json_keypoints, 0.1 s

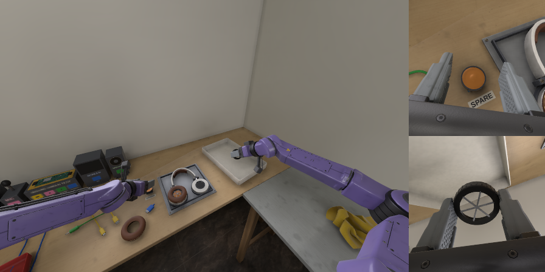R 595 -412 122, 73 14 -67, -3 98 18, 54. L 630 56 71, 69 -35 -63, -45 -89 0, 60. Base. Camera 134 -34 570, 80 -32 -51, -38 -93 0
{"right": {"points": [507.5, -428.9, 202.9, 595.7, -448.0, 115.7, 593.6, -375.5, 128.7]}, "left": {"points": [546.6, 98.2, 146.3, 611.8, 20.6, 70.8, 647.7, 91.9, 70.7]}, "base": [0.0, 0.0, 0.000]}

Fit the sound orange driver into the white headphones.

{"right": {"points": [507.5, -428.9, 202.8, 595.7, -445.6, 116.1, 593.7, -377.9, 128.3]}, "left": {"points": [552.5, 93.6, 125.2, 617.7, 16.0, 49.6, 653.6, 87.3, 49.6]}}
